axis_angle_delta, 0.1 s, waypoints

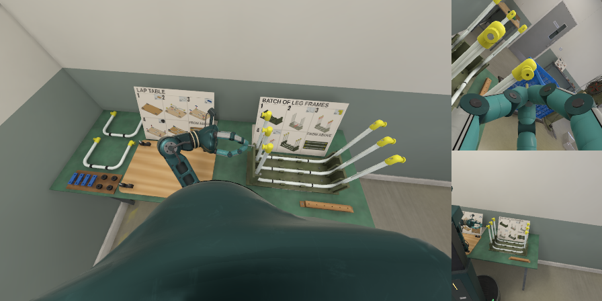R 346 -125 348, -36 -93 -1, -88 34 35, 0, tips 0 -6 151, 7 4 152, -7 4 151. Base. Camera 95 -13 779, 48 -10 -87, -20 -98 0

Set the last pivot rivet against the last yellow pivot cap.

position: -0.7 -1.1 0.0; rotation: -0.49 0.09 0.87 3.5; gripper: 0.1; thumb: 0.0 1.0 -0.6; index: -1.7 -0.7 -1.1; middle: 1.7 -0.7 -1.1
base: 0.0 0.0 0.0
